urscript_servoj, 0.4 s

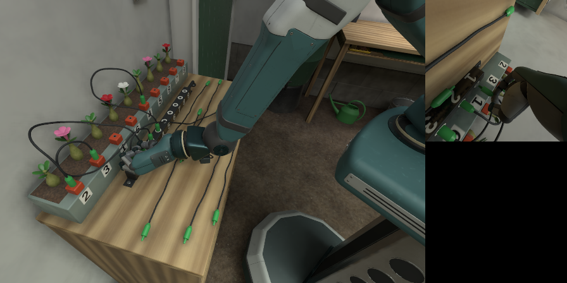R joints -52 50 110 -53 -83, 494 502 929, 93 22 -29, -25 96 -8, 0, tips 18 38 107, 19 51 108, 7 45 63. Torso joints 657. Base. Camera 112 580 1335, 50 -47 -72, -64 -77 6
servoj([-0.9060, 0.8663, 1.9120, -0.9269, -1.4515])
rq_move(255)
set_thumb([0.018, 0.038, 0.107])
set_index([0.019, 0.051, 0.108])
set_middle([0.007, 0.045, 0.063])
set_torso([0.657])
set_base([0.000, 0.000, 0.0000])

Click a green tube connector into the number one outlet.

servoj([-0.9065, 0.8860, 1.9026, -0.9329, -1.4486])
set_thumb([0.019, 0.045, 0.103])
set_index([0.021, 0.044, 0.104])
set_base([0.000, 0.000, -0.0003])
